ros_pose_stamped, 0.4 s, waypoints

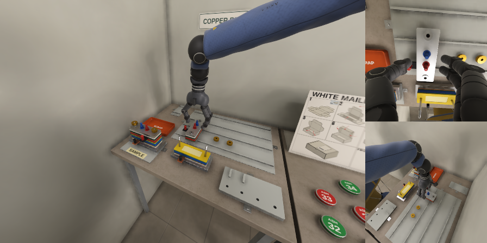R 713 4 83, 1 0 -100, -35 -94 -1, 69, tips 0 -46 177, 15 45 178, -15 45 178. Base. Head 7 34. Camera 143 7 470, 82 10 -56, 12 -99 0
pose: {position: {x: 0.7134, y: 0.0037, z: 0.0826}, orientation: {x: -0.984, y: 0.178, z: -0.003, w: 0.003}}
gripper: {position: 0.0686}
thumb: {thumb_x: 0.0000, thumb_y: -0.0464, thumb_z: 0.1769}
index: {index_x: 0.0152, index_y: 0.0447, index_z: 0.1781}
middle: {middle_x: -0.0152, middle_y: 0.0447, middle_z: 0.1781}
base: {forward: 0.0000, left: 0.0000, turn_left: 0.000}
head: {pan: 0.117, tilt: 0.594}

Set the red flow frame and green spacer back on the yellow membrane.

pose: {position: {x: 0.7140, y: 0.0037, z: 0.0229}, orientation: {x: -0.984, y: 0.177, z: -0.003, w: 0.002}}
gripper: {position: 0.0684}
thumb: {thumb_x: 0.0000, thumb_y: -0.0455, thumb_z: 0.1769}
index: {index_x: 0.0152, index_y: 0.0451, index_z: 0.1782}
middle: {middle_x: -0.0152, middle_y: 0.0451, middle_z: 0.1781}
base: {forward: -0.0002, left: 0.0001, turn_left: 0.000}
